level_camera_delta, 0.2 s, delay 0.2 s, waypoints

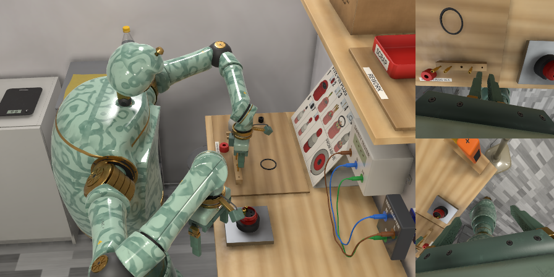R -10 904 758, 0 100 0, -55 0 -84, 110. L 95 1104 1243, -1 100 0, -14 0 -99, 14. Base. Camera 1216, -1 63 78, 100 2 0

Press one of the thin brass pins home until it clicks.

R501500500500500500500 L503493454500485500500 B500500500
